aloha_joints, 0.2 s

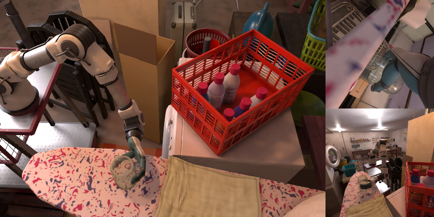R joints 2 57 -15 99 80 -76 -114, 813 -461 63, -53 -84 7, 85 -53 0, 77, tips 14 0 124, 21 91 125, 4 92 125, -13 94 121. Camera 975 -815 930, -3 60 -80, 100 4 -1
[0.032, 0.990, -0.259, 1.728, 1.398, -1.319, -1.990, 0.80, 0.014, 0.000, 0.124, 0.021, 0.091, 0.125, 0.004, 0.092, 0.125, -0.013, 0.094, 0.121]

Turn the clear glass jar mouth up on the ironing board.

[0.032, 0.989, -0.259, 1.729, 1.398, -1.318, -1.992, 0.64, 0.014, 0.005, 0.125, 0.021, 0.090, 0.126, 0.004, 0.091, 0.125, -0.012, 0.094, 0.121]
